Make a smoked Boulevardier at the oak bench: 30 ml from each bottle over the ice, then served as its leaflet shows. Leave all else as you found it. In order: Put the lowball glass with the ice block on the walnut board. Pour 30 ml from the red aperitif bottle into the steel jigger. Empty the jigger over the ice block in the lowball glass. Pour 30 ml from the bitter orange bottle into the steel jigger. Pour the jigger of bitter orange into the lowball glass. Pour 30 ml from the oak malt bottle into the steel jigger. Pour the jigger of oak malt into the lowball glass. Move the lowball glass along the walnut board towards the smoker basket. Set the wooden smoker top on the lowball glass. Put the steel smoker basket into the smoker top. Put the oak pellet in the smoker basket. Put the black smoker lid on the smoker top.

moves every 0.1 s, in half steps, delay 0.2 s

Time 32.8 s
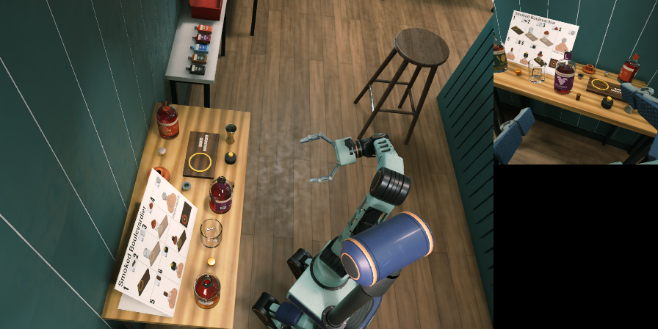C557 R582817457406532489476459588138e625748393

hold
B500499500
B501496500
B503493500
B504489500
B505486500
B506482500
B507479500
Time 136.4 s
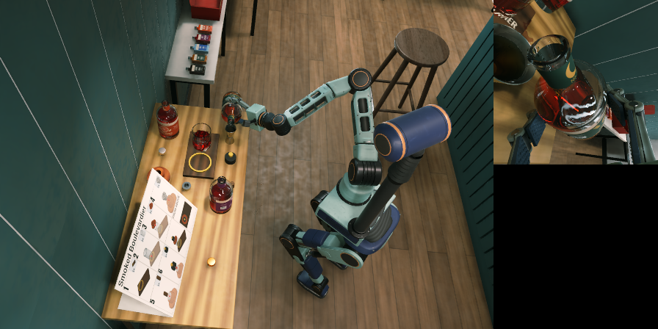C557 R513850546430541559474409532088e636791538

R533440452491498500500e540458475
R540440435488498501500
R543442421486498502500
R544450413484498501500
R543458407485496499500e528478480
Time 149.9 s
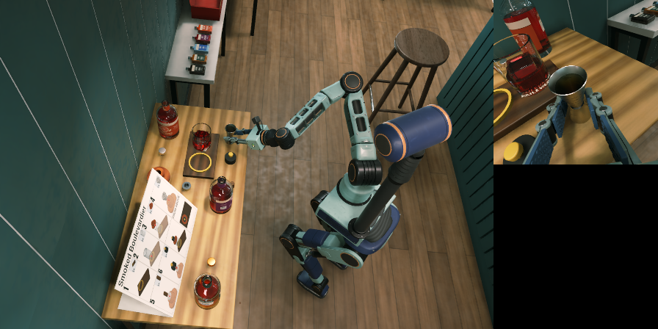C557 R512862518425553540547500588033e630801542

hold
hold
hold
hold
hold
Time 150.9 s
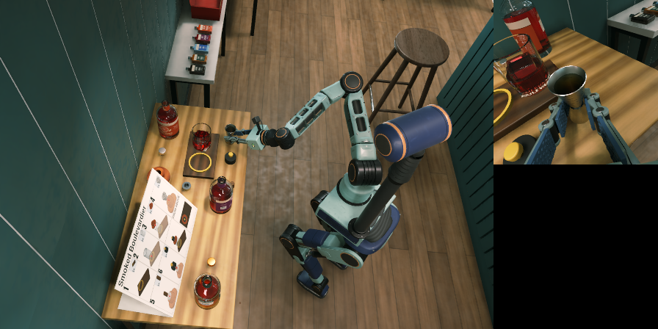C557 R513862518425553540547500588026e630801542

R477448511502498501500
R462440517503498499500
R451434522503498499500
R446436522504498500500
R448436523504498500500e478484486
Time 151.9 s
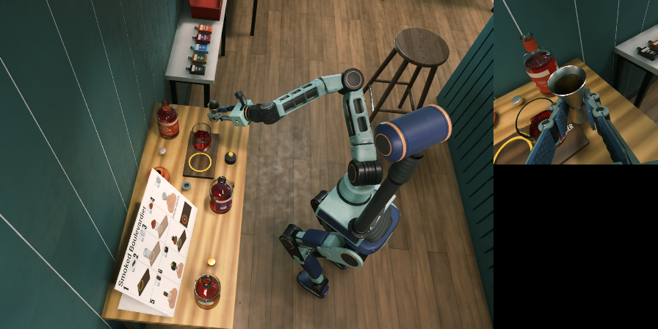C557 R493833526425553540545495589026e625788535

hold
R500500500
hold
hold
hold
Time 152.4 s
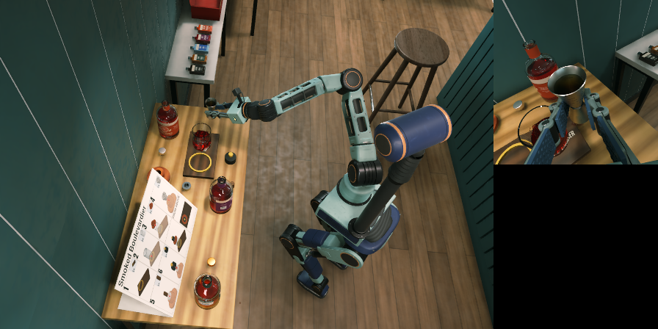C557 R492831527425552540545495589026e624788534

R495498488
R488498476
R481500466501498498500
R481500466506496496500
R485498477518488491500
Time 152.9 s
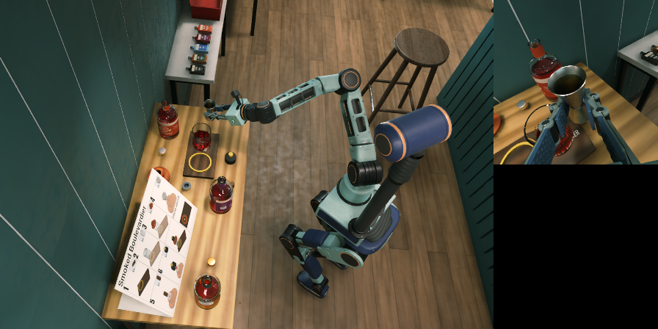C557 R490831524425552540544495589026e621787533

R491496491531476482500e491484487
R495504511550464472500e504482488
R497514523565452466500
R494518526570448464500
R492520525573448463500
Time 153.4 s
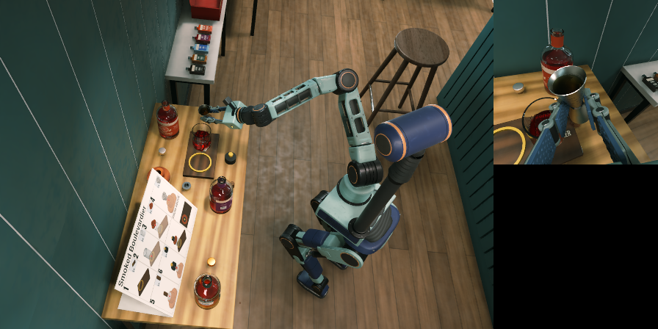C557 R486832521425553540520460589026e617783529

R488518519574450461500e491476478
R484510514574450461500e486478475
R478498507572448460500e485474468
R477488497572448460500e483472462
R476478490571450462500e481472461
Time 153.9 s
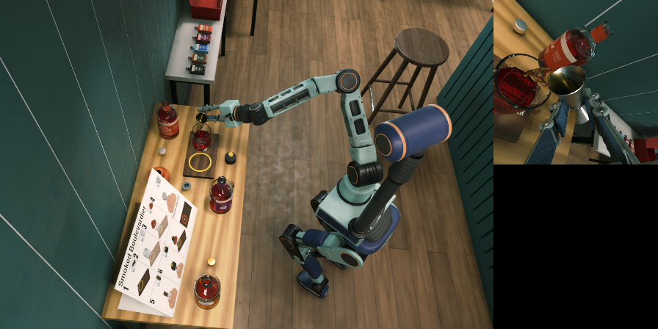C557 R483836527425553540461416538026e616776523

R476476486571450462500e481474461
R481480484558458469500
R485484486542470479500
R493492492522486489500
hold
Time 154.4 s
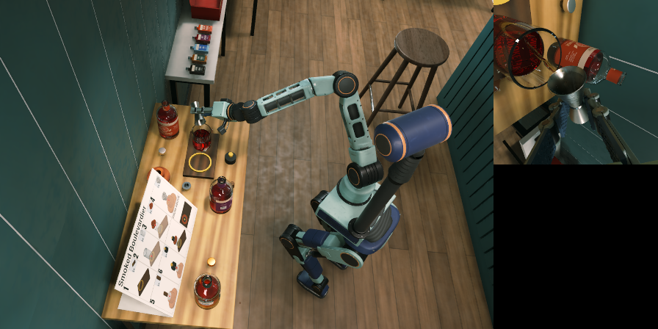C557 R477831524425553540434433465026e612769513

hold
hold
hold
hold
hold
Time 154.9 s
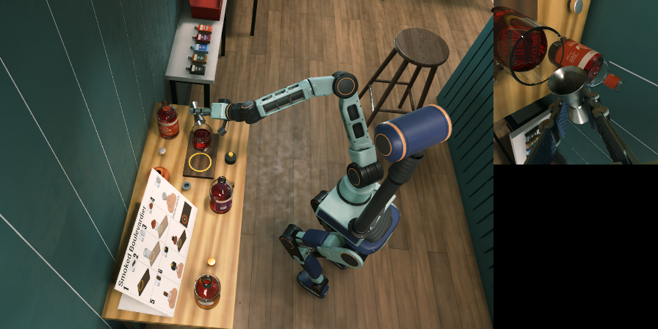C557 R476831523425553540434438459026e611769511

hold
hold
R499502502499500502500
R504506506485510508500
R512512513469522518500
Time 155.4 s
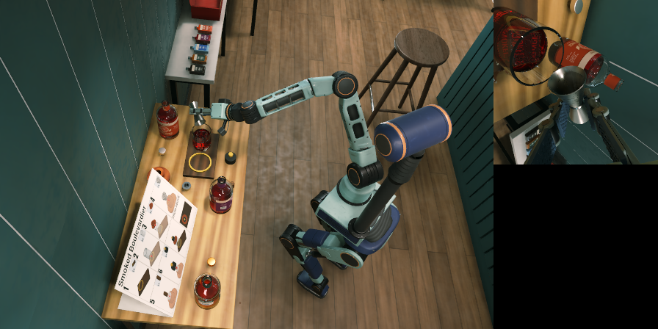C557 R476831523425553540434437459026e611769511

R519518516450536528500e514516530
R525522517435546534500e519524539
R526522511427550537500e520528539
R525514504426552539500e519528539
R521504495428552540500e516526535
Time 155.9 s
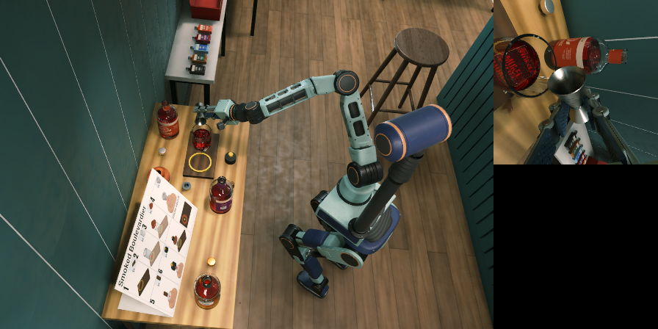C557 R481835526425553540446416510026e614772517

R519496489432550537500e515524528
R521496490452534525500e516514517
R526500493473518513500e520504510
R536502491481514511500e526500511
R544506489478516511500
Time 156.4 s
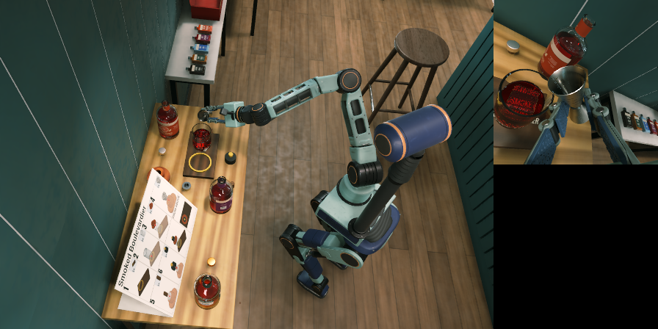C557 R487836525425553540488430570026e619778525

R547510488476518512500
R547514488473518513500
R542518488473518513500
R540522491473520513500
R536526491472520515500e519528525
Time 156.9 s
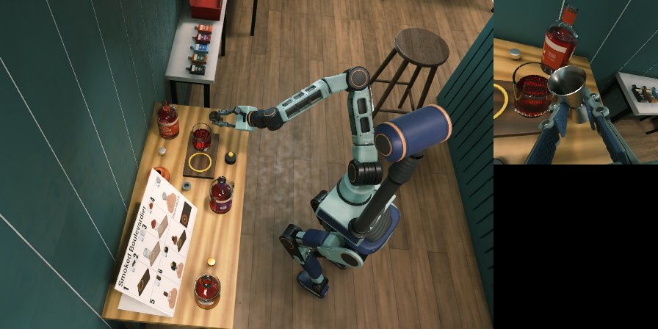C557 R499838522425553540508447584026e627779529

R533528492472520515500e515536528
R529532492473518513500
R526536493473518513500
R522540496473520513500
R518544496475520514500
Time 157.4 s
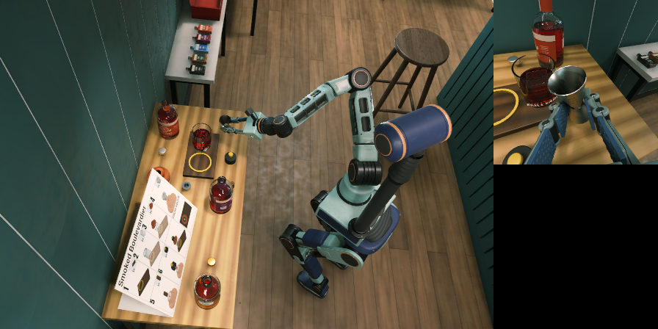C557 R507845519425553540528471591026e632787535

R513542496478516511500
R511538496482514509500
R506534496486510506500e494540517
R503526499491506504500
R502524501
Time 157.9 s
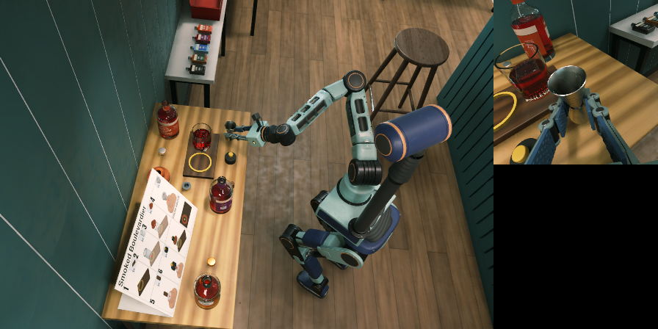C557 R512857518425552540546497589026e632798541

R500522500
hold
R500504500
hold
hold
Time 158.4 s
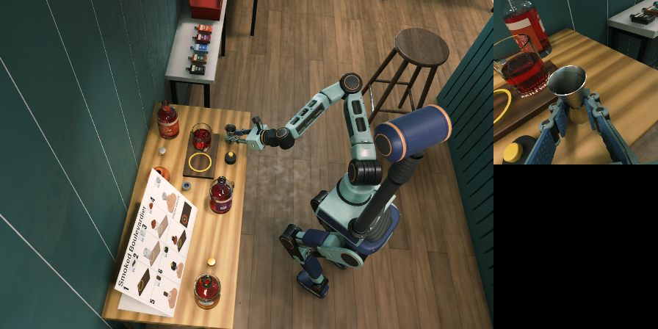C557 R512862518425553540547500588026e630803543

R500502500500500500540
R500502500500500500540
R500502500500500500540
R500500500500500500537
hold
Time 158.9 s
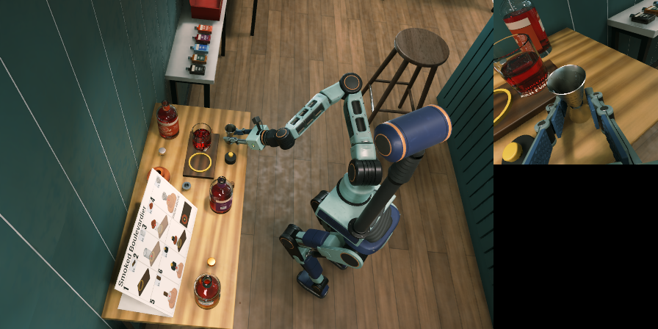C557 R512862518425552540547500588041e630804543

hold
hold
hold
hold
hold
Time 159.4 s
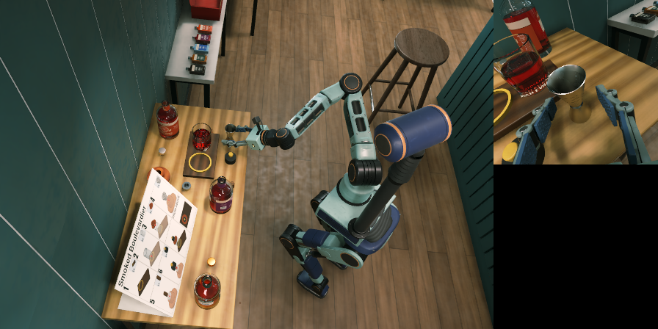C557 R512862518425552540547500588072e630804543

R509484496
R518466491
R524452488
R525444486499500497500
R521432486497498492500e530454481
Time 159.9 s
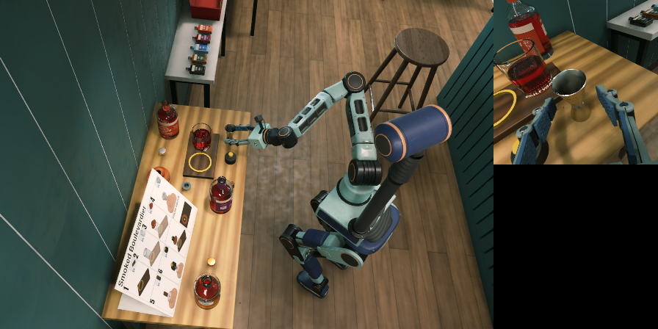C557 R514858517425552540547500588072e632801543

R505426487495498488536e520452479
R473434486490496479500e484456474
R444442483487494473500e447464473
R421456478486492470500e415478473
R412470478486492470500e395492469
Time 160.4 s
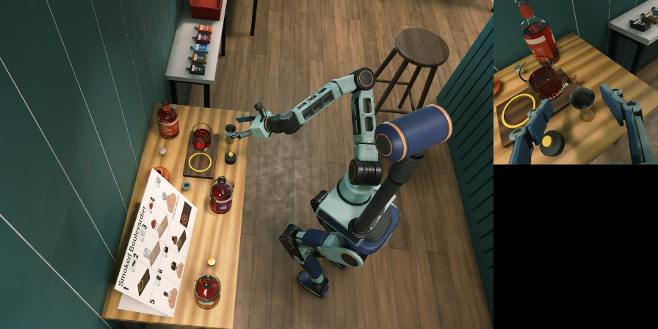C557 R514839513431564535545499589091e636789537

R412484478489492474500e394504466
R421490480489494478500e399512464
R440496485492496485500
R457498492496498491500
R478498495497498496500
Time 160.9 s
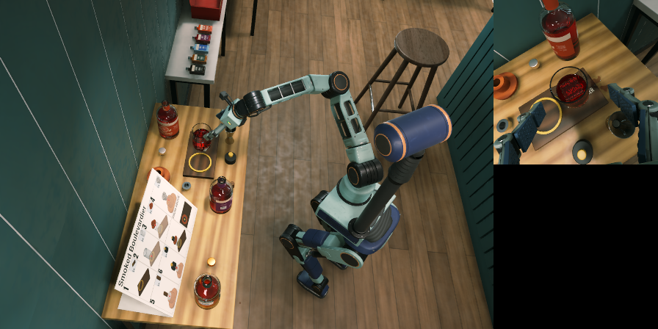C557 R492833507448583522539500592108e609787528

R494500499500500500500
hold
hold
R495514506
R488530510
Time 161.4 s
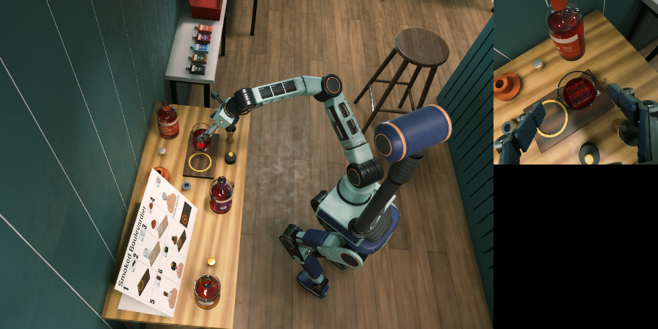C557 R488833506451585520538500593108e602788525

R484544510
R483548507
R482548509
R482546509
R485540508e487526507
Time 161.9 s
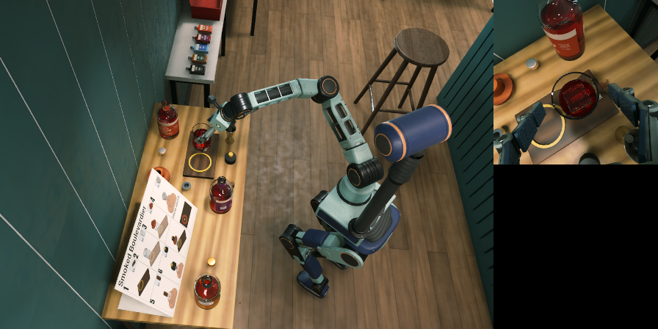C557 R484843509451585520538500593108e600792526

R488532505
R495518502
hold
R500500500
R499500502500500500485
